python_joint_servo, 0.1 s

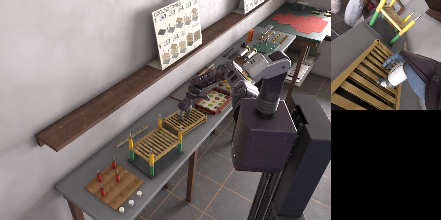R joints 27 86 -75 61 164 -53 -115, 303 -527 48, 0 1 -100, 68 73 1, 36, tips 13 16 104, 20 63 105, 5 65 105, -8 35 49, -18 34 45. Torso joints 745. Base. Camera 318 762 1090, 6 -79 -61, -100 -8 1
arm.servo_j([0.470, 1.499, -1.313, 1.059, 2.855, -0.932, -2.009])
arm.gripper.move(0.036)
arm.move_thumb(0.013, 0.016, 0.104)
arm.move_index(0.020, 0.063, 0.105)
arm.move_middle(0.005, 0.065, 0.105)
arm.move_ring(-0.008, 0.035, 0.049)
arm.move_little(-0.018, 0.034, 0.045)
torso.move(0.745)
base.move(0.000, 0.000, 0.000)

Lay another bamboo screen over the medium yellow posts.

arm.servo_j([0.471, 1.509, -1.312, 1.075, 2.851, -0.926, -2.003])
arm.gripper.move(0.021)
arm.move_thumb(0.015, 0.040, 0.098)
arm.move_index(0.019, 0.052, 0.103)
arm.move_middle(0.005, 0.053, 0.102)
arm.move_ring(-0.008, 0.036, 0.048)
arm.move_little(-0.018, 0.035, 0.044)
